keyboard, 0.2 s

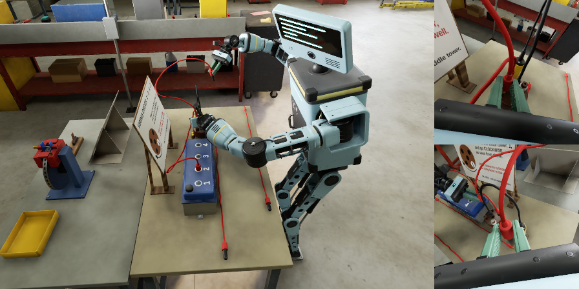R -38 701 1501, -55 64 -53, -69 1 72, 22. L -119 849 1240, -29 45 85, 94 -1 33, 15. Base. Camera 1083, -1 64 77, 100 1 0

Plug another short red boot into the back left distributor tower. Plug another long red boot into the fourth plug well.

R> r2 x22 L> a10 f19 w16 i1 e1 x15
